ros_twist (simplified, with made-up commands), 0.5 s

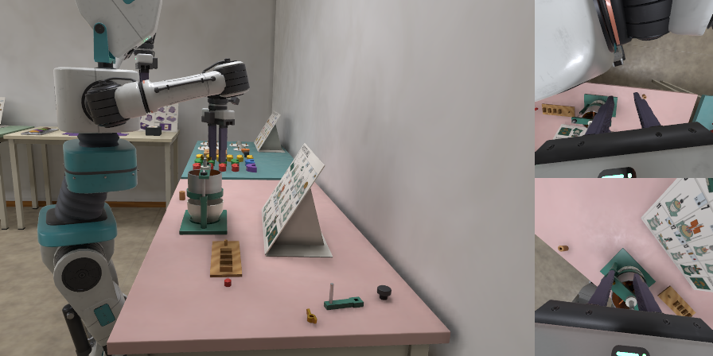R 418 8 216, 0 0 -100, 27 -96 0, 44. L 207 161 387, 0 1 -100, 10 99 1, 46. Base. Camera -62 -1310 474, 45 87 -23, 89 -45 4

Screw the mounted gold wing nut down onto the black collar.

right_twist: {linear: {x: -0.044, y: -0.028, z: -0.001}, angular: {x: 0.01, y: 0.01, z: 0.19}}
right_gripper: {position: 0.044}
left_twist: {linear: {x: 0.000, y: 0.000, z: 0.000}, angular: {x: 0.00, y: 0.00, z: 0.00}}
left_gripper: {position: 0.046}
cmd_vel: {linear: {x: 0.000, y: 0.000}, angular: {z: 0.000}}
